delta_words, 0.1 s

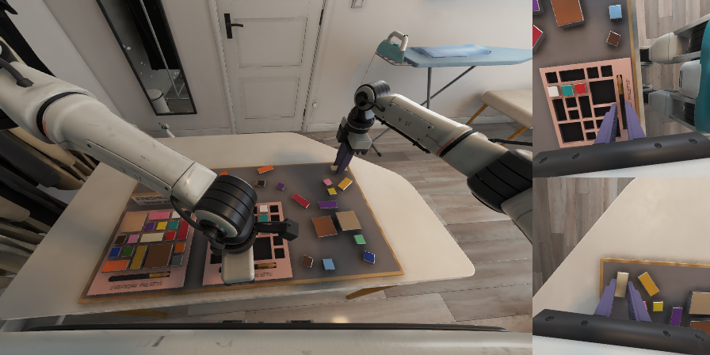R 262 467 442, 0 100 0, -1 0 -100, 24. L -48 451 116, 0 100 0, 11 0 -99, 18. Base. Head 0 50. Camera 1304, 0 77 64, 100 0 0

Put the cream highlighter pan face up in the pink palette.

R left 19 up 17 near 15 tipaway 0 close 7 L left 14 up 11 away 13 ccw 9 open 18 B500500500
